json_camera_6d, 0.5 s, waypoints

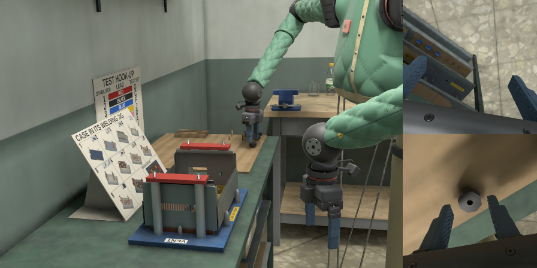R 229 18 2061, 4 97 24, 60 -22 77, 47. L 271 221 1048, 4 97 24, 18 23 -96, 110. Base. Camera 583, -4 -97 -24
{"right": {"position": [0.229, 0.018, 2.061], "rotation": [-0.801, -0.117, 0.588, 0.598, -0.218, 0.771], "gripper": 0.047}, "left": {"position": [0.271, 0.221, 1.048], "rotation": [0.984, -0.082, 0.161, 0.176, 0.232, -0.957], "gripper": 0.110}, "base": [0.000, 0.000, 0.000]}

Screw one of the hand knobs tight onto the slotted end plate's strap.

{"right": {"position": [0.229, 0.045, 2.067], "rotation": [-0.799, -0.117, 0.590, 0.600, -0.218, 0.769], "gripper": 0.047}, "left": {"position": [0.271, 0.221, 1.048], "rotation": [0.984, -0.083, 0.161, 0.176, 0.232, -0.957], "gripper": 0.110}, "base": [0.000, 0.000, 0.000]}
